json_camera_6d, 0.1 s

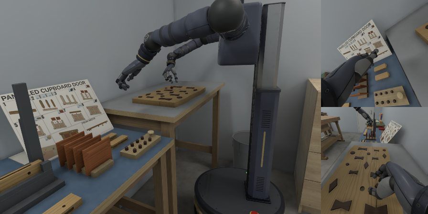R 93 -180 1399, 40 90 -16, -73 21 -65, 17, tips 15 24 124, 15 70 125, 7 44 74, -10 41 66, -22 40 59. L -113 -73 876, 5 96 27, 95 3 -30, 0, tips 64 -96 80, 23 -81 105, 5 -84 111, -13 -78 106, -32 -69 91. Base. Camera 1133, -5 -96 -27
{"right": {"position": [0.093, -0.180, 1.399], "rotation": [0.553, -0.373, -0.745, -0.733, 0.208, -0.648], "gripper": 0.017, "thumb": [0.015, 0.024, 0.124], "index": [0.015, 0.070, 0.125], "middle": [0.007, 0.044, 0.074], "ring": [-0.010, 0.041, 0.066], "little": [-0.022, 0.040, 0.059]}, "left": {"position": [-0.113, -0.073, 0.876], "rotation": [0.300, -0.270, 0.915, 0.953, 0.034, -0.303], "gripper": 0.000, "thumb": [0.064, -0.096, 0.080], "index": [0.023, -0.081, 0.105], "middle": [0.005, -0.084, 0.111], "ring": [-0.013, -0.078, 0.106], "little": [-0.032, -0.069, 0.091]}, "base": [0.000, 0.000, 0.000]}

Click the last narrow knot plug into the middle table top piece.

{"right": {"position": [0.084, -0.174, 1.406], "rotation": [0.439, -0.392, -0.809, -0.826, 0.180, -0.535], "gripper": 0.018, "thumb": [0.015, 0.024, 0.124], "index": [0.015, 0.070, 0.125], "middle": [0.007, 0.044, 0.074], "ring": [-0.010, 0.041, 0.066], "little": [-0.021, 0.040, 0.058]}, "left": {"position": [-0.113, -0.074, 0.876], "rotation": [0.300, -0.270, 0.915, 0.953, 0.034, -0.302], "gripper": 0.000, "thumb": [0.064, -0.097, 0.079], "index": [0.023, -0.081, 0.105], "middle": [0.004, -0.084, 0.111], "ring": [-0.013, -0.078, 0.106], "little": [-0.032, -0.069, 0.092]}, "base": [0.000, 0.000, 0.000]}
